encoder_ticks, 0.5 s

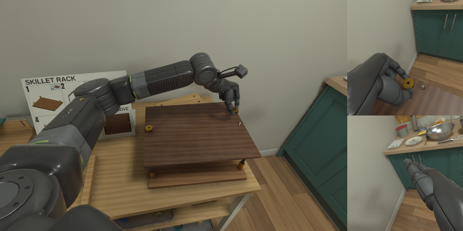R joints 28 48 -19 129 25 -76 107, 506 -234 782, 58 58 -57, 70 -71 0, 30, tips 56 104 74, 26 144 97, 5 153 102, -18 145 97, -40 122 85. L joints 74 40 -68 92 67 -59 53, 572 103 729, -4 -42 -91, -100 10 0, 10, tips 16 -29 124, 16 -63 125, 7 -45 63, -10 -42 56, -22 -41 51. Torso joints 371. Base. Head 32 43. Camera 64 43 1129, 62 39 -68, 53 -85 0
2366,2593,1833,3517,2334,1188,3262,30,56,104,74,26,144,97,5,153,102,-18,145,97,-40,122,85,2889,2503,1271,3097,2807,1376,2656,10,16,-29,124,16,-63,125,7,-45,63,-10,-42,56,-22,-41,51,371,0,0,2048,2413,2535

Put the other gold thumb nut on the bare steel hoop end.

2365,2593,1833,3517,2334,1188,3262,30,56,104,74,26,144,97,5,153,102,-18,145,97,-40,122,86,2862,2491,1264,3102,2785,1401,2656,0,19,-50,117,19,-42,117,7,-44,63,-10,-43,56,-21,-40,51,371,0,0,2048,2413,2535
